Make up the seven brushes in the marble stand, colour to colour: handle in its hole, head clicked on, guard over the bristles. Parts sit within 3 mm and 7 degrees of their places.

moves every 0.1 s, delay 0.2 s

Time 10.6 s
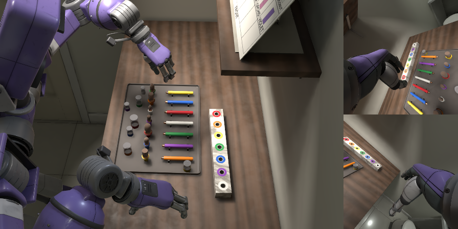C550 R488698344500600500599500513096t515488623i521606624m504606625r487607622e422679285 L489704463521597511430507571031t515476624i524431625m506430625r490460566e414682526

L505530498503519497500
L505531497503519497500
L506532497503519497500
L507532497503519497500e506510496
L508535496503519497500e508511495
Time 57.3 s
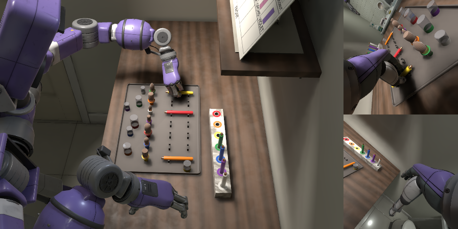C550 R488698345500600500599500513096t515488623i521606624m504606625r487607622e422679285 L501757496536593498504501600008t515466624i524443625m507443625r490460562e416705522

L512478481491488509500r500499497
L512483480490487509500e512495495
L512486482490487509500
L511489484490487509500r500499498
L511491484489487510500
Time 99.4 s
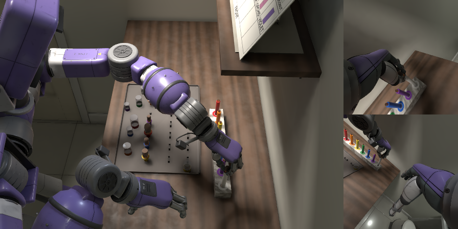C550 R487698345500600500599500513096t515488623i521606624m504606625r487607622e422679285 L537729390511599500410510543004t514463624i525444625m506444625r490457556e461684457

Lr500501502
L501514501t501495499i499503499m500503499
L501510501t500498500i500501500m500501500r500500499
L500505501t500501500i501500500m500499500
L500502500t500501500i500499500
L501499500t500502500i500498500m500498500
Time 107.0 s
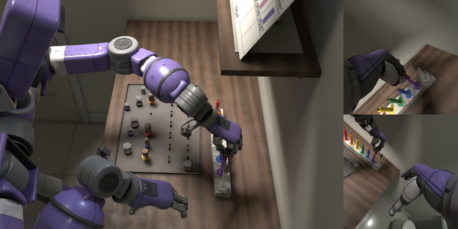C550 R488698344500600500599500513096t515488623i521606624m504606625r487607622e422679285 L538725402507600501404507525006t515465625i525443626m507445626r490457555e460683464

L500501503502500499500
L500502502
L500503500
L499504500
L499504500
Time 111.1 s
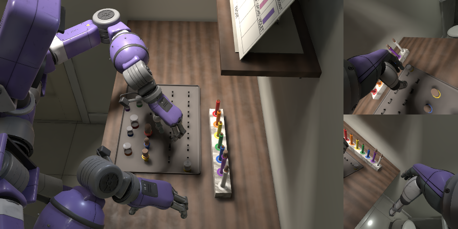C550 R488698344500600500599500513096t515488623i521606624m504606625r487607622e422679285 L491731424501600500415501553036t515479624i524428625m506428625r490460566e441686507

L474521514
L481516510
L491508504
hold
hold
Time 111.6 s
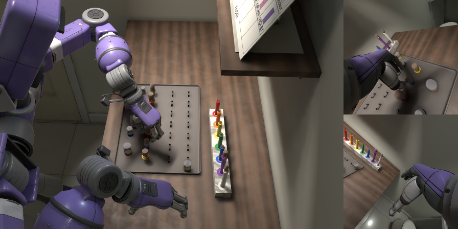C550 R488698345500600500599500513096t515488623i521606624m504606625r487607622e422679285 L475743432500600499418501558036t515479624i524428625m506428625r490460566e428693518

L501507500t500498500i500503500m500503500
L501515499501500501500t500496500i500505500m500505500
L500520499m500505500
L500520500t500496500i500505500m500505500e500507498
L500517500t500497500i500505500m500505500
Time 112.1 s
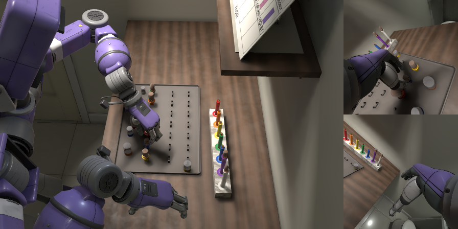C550 R488698345500600500599500513096t515488623i521606624m504606625r487607622e422679285 L475747432500600500418500558032t515477624i524430625m506430625r490460566e428695517

L500513500t500497500i500505500m500505500
L499508500t500497500i500505500m500505500
Lt500497500i500505500m500505500
L500500500t500496500i500505500m500505500
Lt500496500i500505500m500505500
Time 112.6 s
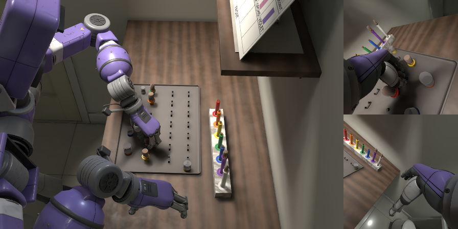C550 R488698344500600500599500513096t515488623i521606624m504606625r487607622e422679285 L475755432499600500418499558018t515472624i524438625m506439625r490460566e428698517

Lt500501500i500501500m500505500
Lt501495499i499503499m500502499
Lt501492498i499503498m500502498r500500498
Lr500500497
L500499500t501492498i499505499m500504498
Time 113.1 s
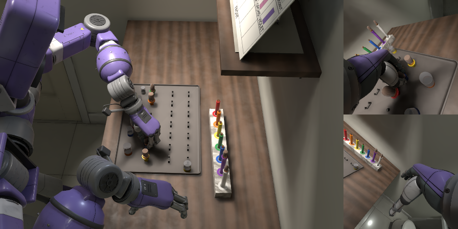C550 R488698344500600500599500513096t515488623i521606624m504606625r487607622e422679285 L475754432499600500418499558014t515472624i524441626m506443626r490460566e428698517

L502494499r500500497
L506488497t500493498r500500497
L517484493500499499500t500492498i499505498m500505498
L528482489500498499500t500490498i499505498r500500497
L537480485500496498500
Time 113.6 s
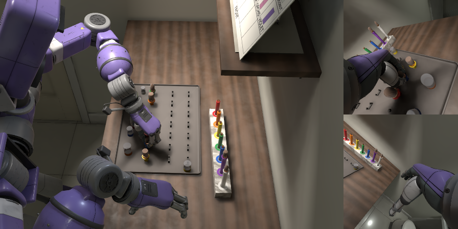C550 R488698345500600500599500513096t515488623i521606624m504606625r487607622e422679285 L476752432499600500418499558011t515469624i524443626m506443625r490460562e429697516

L543478484500495497500t501489497m499505498r500499497e526488478
L546476485500494497500m499506498e525486477
L546475487500494497500t501488496i499506498m499506497r500499498e524487474
L547474488499494498500t501487496m500507497r500499499e521488475
L547475490500495498500i499507497r500499499
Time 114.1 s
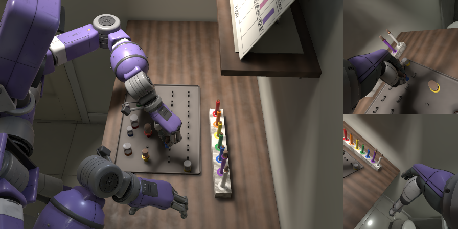C550 R488698344500600499599500513096t515488623i521606624m504606625r487607622e422679285 L495741425503600500414502552010t515468624i524443625m506443625r490459558e441692506

L549475492500496498500r500499499
L550477493500497499500i498507498m500508496r500499499
L548483491500497499500
L545489489500498499500
L536495489e513495467
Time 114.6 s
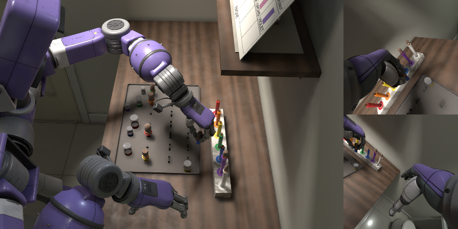C550 R488698344500600499599500513096t515488623i521606624m504606625r487607622e422679285 L524727419504600500410504544010t515468624i524443625m507443626r490457556e454685487

L525499490
L513500495500499499500
L504500498
hold
L500501500
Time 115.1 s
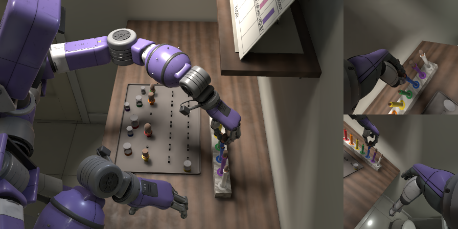C550 R488698344500600500599500513096t515488623i521606624m504606625r487607622e422679285 L538725415505600500409504542010t515468624i524443626m507443626r490457556e458684475

L500501500500500499500
L499502500502500496500
L499502500504500493500
L499503501
L500503501501500498500
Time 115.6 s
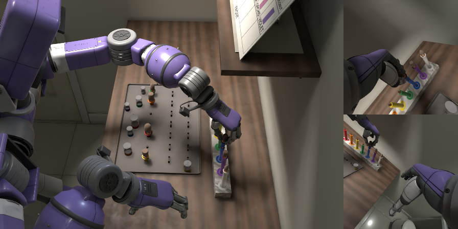C550 R488698344500600500599500513096t515488623i521606624m504606625r487607622e422679285 L538725414508600501409506542010t515468624i524443626m507443626r490457556e458684476

L500504500
L500504500
L500504500
L500504500
L500504500
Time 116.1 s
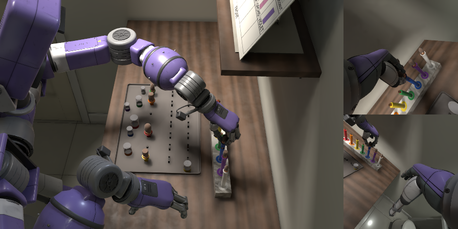C550 R488698344500600500599500513096t515488623i521606624m504606625r487607622e422679285 L538726415513599504410510542010t515468624i524443626m507443626r490457556e458685477

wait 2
L500508500
L500513500
L500517500
L500518501
L500520501
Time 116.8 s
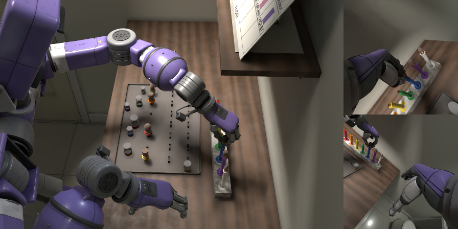C550 R488698344500600500599500513096t515488623i521606624m504606625r487607622e422679285 L538727415513599504410510542009t514467624i524443626m507443625r490457556e458685477

L500520501
L500520501
hold
hold
L500522502
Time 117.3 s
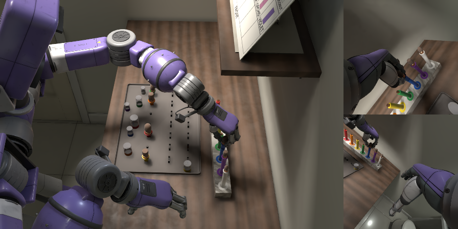C550 R487698344500600500599500513096t515488623i521606624m504606625r487607622e422679285 L538728414514599503410511542009t512467623i524444625m507442625r490457556e457686477

L500523502
L501521501
L500522501
hold
hold
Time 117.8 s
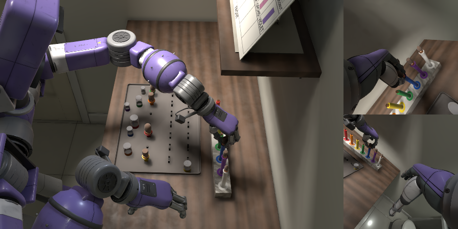C550 R487698344500600500599500513096t515488623i521606624m504606625r487607622e422679285 L538729414514599503410512542009t512467623i524444625m507443625r490457556e457687477

L500515502t503491498i499505498m499506498
L500508502t501497499i500502499m500502499
L501504502t500501500i500499500m500499500
L501499501t500501500i500499500e500495499
L500490501500499501500t500502500i500498500m500498500e500490499
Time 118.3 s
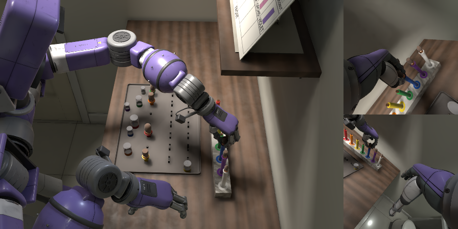C550 R488698344500600500599500513096t515488623i521606624m504606625r487607622e422679285 L538729415513599504410510542010t512468623i524443625m507442625r490457556e458687477

L499480502500498500500t500502500i500497500m500497500
L497474507500496500500t501506500i500492500m500492500r500501502
L494474513500494500500t502512501i500486500m500487500r500501505
L488479523500492500500t502510501m500488500r500501505
L481489533500490500500t502505501i500492500m500493500r500501505
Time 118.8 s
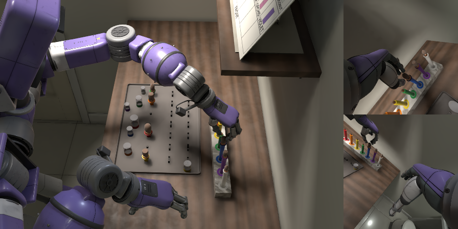C550 R488698344500600500599500513096t515488623i521606624m504606625r487607622e422679285 L537719418512599505408510537025t512474623i524435625m507434625r490458558e457680479

L475498540500488500500r500501505e483494537
L472504542500486501500r500501505
L470509542499484502500t501500500
L470513542499482502500
L470514542499482503500
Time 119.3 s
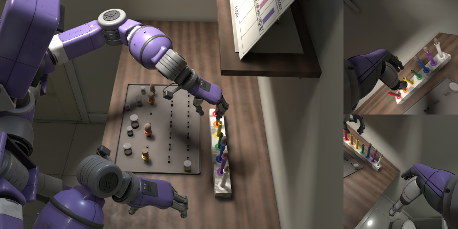C550 R488698344500600500599500513096t515488623i521606624m504606625r487607622e422679285 L523718438511599506402510515037t514480624i524427625m507427625r490460565e447679498

L470514540499482503500e477503528
L470515540498482503500e476503526
L470515540497483504500e475505524
L470515541497484504500e472507524
L469517541497485503500e469508524
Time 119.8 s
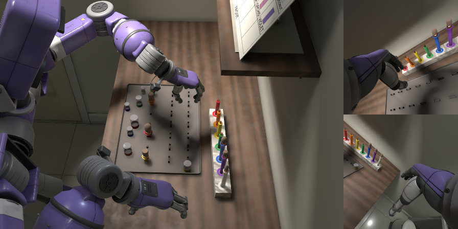C550 R488698344500600500599500513096t515488623i521606624m504606625r487607622e422679285 L509724457505600506401506484038t515480624i524427625m507427625r490460566e437681510

L469517540497486502500e466507523
L470517539498486502500e466506521
L470517540499487501500e464505519
L471518539499489501500
L472516538499490500500
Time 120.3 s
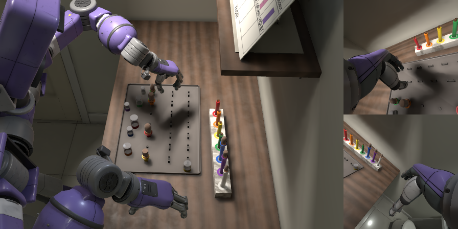C550 R488698344500600500599500513096t515488623i521606624m504606625r487607622e422679285 L492733479500600501409501458038t515480624i524427625m507427625r490460566e419685523

L474516535500491500500
L479514528500493501500
L486510519500495501500
L494506510
L498502503
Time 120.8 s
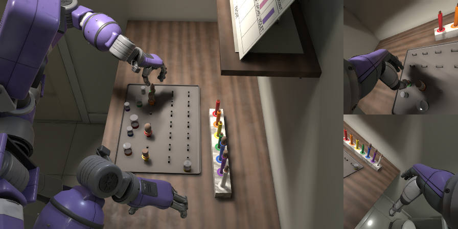C550 R488698345500600500599500513096t515488623i521606624m504606625r487607622e422679285 L479741497500600500417500444038t515480624i524427625m507427625r490460566e400687531

hold
hold
L499508499t500497500i500502500m500503500
L498516498t500495500i500505500m500505500
L499521499m500505500
L500522499t500496500i500505500m500505500
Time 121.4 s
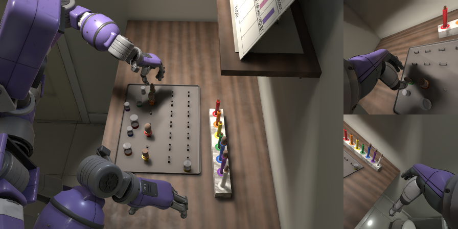C550 R488698344500600500599500513096t515488623i521606624m504606625r487607622e422679285 L477743498500600500418500443037t515479624i524427625m507427625r490460566e398688531

L500520500t500496500i500505500m500505500
L500515500t500496500i500505500m500505500
L499508500t500496500i500505500m500506500
Lt500496500i500505500m500506500
L500500500t500496500i500505500m500506500
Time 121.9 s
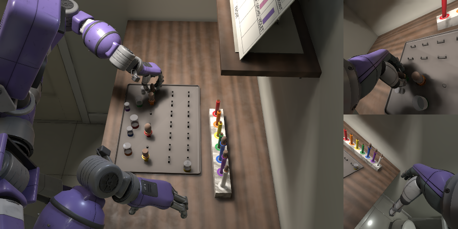C550 R488698344500600500599500513096t515488623i521606624m504606625r487607622e422679285 L477754498500600500418500443022t515473624i524435625m507435626r490460566e399691531

Lt500501500i500505500m500501500
Li500505500
L500501500
Lt500491498i499501499m499505498
Lt501488498i499501499m499506498r500500497
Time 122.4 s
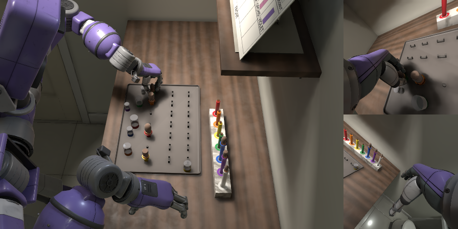C550 R488698344500600500599500513096t515488623i521606624m504606625r487607622e422679285 L477754498500600500418500443016t515472625i524442626m507440626r490460566e399691531

L500499500t501490498
L500490500i499503499r500500497
L502480499i499504499r500500497e501491500
L508470496t501491497i499505498m500506497
L516465491t500490498m500507497r500500497
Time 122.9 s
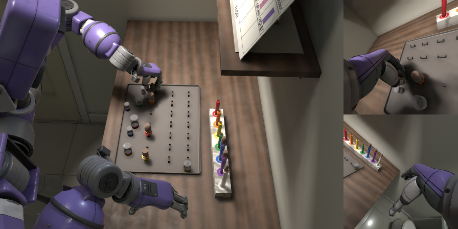C550 R488698345500600500599500513096t515488623i521606624m504606625r487607622e422679285 L477753498500600500418500443013t515469624i524441626m506441626r490460563e398691531

L526468484m500507497r500500497
L533473477500501500500t500490497m500507497
L536478472501502499500m500507497r500499497
L536482467502503499500t500490497e544493480
L535486464503503499500t499490497e546492475
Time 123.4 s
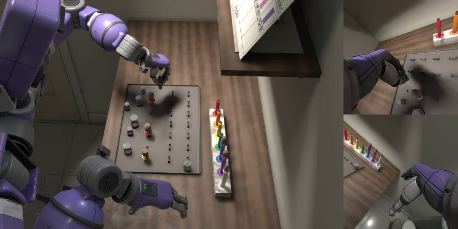C550 R488698344500600499599500513096t515488623i521606624m504606625r487607622e422679285 L489736490500600500417500444009t516467624i523444624m506442625r490459558e414686526

L533488462503504499500r500499499e542494473
L532489459503505499500i500503499m499508497e540495470
L531490459504505498500r500499499e536494469
L529493459504505498500t499489497e535496465
L529492457503505498500i499503499m500508496e532497464
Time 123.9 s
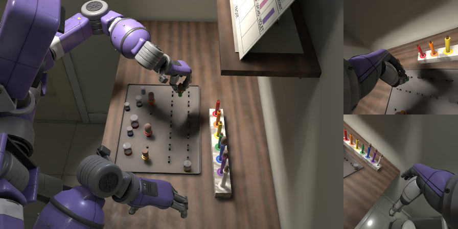C550 R488698345500600500599500513096t515488623i521606624m504606625r487607622e422679285 L506729472501600504414503449009t516467624i523444624m506442625r490458556e433683514

L529493456502504498500e529496462
L528495458502503499500t499488496e527496459
L530494457e525495455
L529496459500501499500
L528497461500501499500m500509496
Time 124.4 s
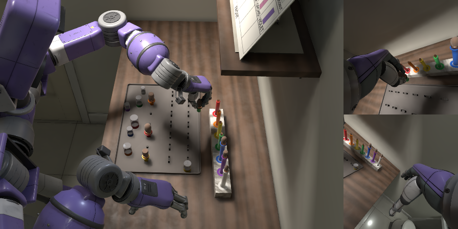C550 R488698345500600499599500513096t515488623i521606624m504606625r487607622e422679285 L522725449504599510410508456009t516467624i523444624m506442625r490457556e450681494

L527500465
L523500472500501499500
L516501481
L508501491
hold
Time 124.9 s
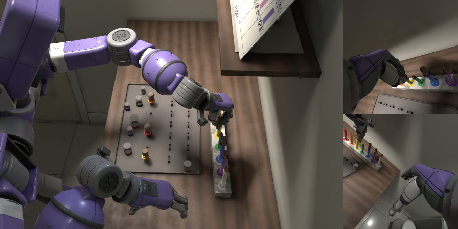C550 R488698344500600499599500513096t515488623i521606624m504606625r487607622e422679285 L536724430504599510410508458009t515467624i523444624m507442625r490457556e459681470

hold
hold
hold
L500500499499500501500
L500499497498500502500
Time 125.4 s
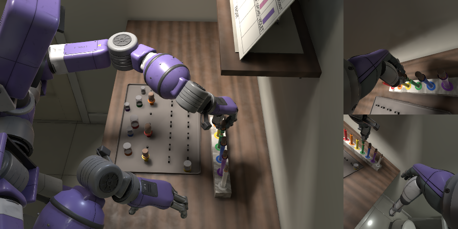C550 R488698344500600500599500513096t515488623i521606624m504606625r487607622e422679285 L538724428505599510410509458009t515467624i523444624m507442625r490457556e460681467

L499500498
L499502499
L500504500
L500505500
L500504500
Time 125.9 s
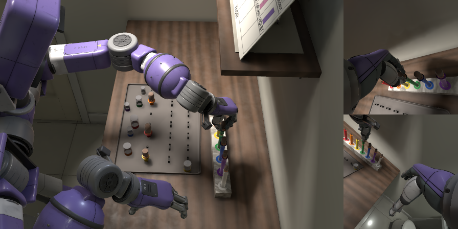C550 R488698344500600500599500513096t515488623i521606624m504606625r487607622e422679285 L538724427503600508409506458009t515467624i523444624m507442625r490457556e460681466

L500504501
hold
hold
L500504500t498489496i500502499m499509495
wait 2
L500507500i500501500m499510495
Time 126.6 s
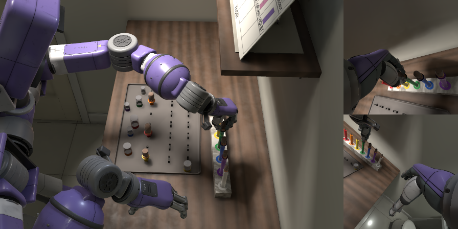C550 R488698344500600500599500513096t515488623i521606624m504606625r487607622e422679285 L538725427504600508409507458009t515467624i523445624m506442625r490457556e460682466

L500511500
L500515500m500509496
L500517501
L500520501t502487497i499504499m500507498
L500522501e500507501
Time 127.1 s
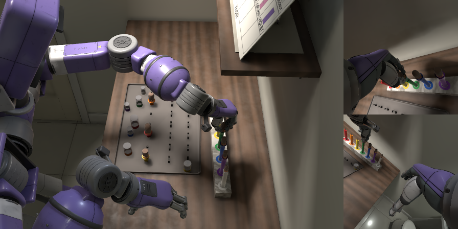C550 R488698344500600500599500513096t515488623i521606624m504606625r487607622e422679285 L538726426504600508410507458009t514467623i524444624m506441624r490457556e460683466

L500522500
L499520501
L499521501
L500522501
hold
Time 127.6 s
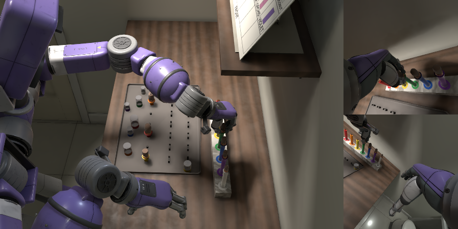C550 R487698344500600500599500513096t515488623i521606624m504606625r487607622e422679285 L538729427505600508410508458010t515468624i524444625m505441624r490457556e460683466

hold
L500515501t501490497i499503499m500506499
L500508501t500497499i500501500m500502500
L500504501t500501500i500499500m500499500
L500498501t500501500i500499500
L499488501499501501500t500502500i500498500m500498500
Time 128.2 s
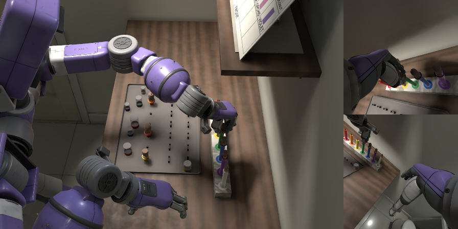C550 R488698344500600500599500513096t515488623i521606624m504606625r487607622e422679285 L538729427504600508410507458011t515469624i524444625m505441624r490457556e460683466

L498477500t500502500i500497500m500498500
L494467499499503500500t500506500i500492500m500494500r500501502
L488464498498505501500t500511500i500484500m500487501r500501505e496480512
L480474498497507502500t500509500m501489501r500501506e494485520
L471486498497508502500m501492501r500501506e493493526
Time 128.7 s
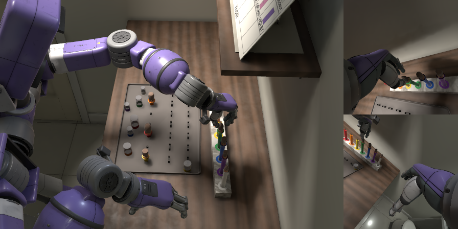C550 R488698344500600500599500513096t515488623i521606624m504606625r487607622e422679285 L536718426503600507408506461021t515473624i524438625m505436624r490458557e460679468

L461502496497509502500r500501505e492502530
L454513495497510502500r500501504e490508533
L450521495497510502500e489512532
L450525495498509502500
L451527495499507501500r500500501
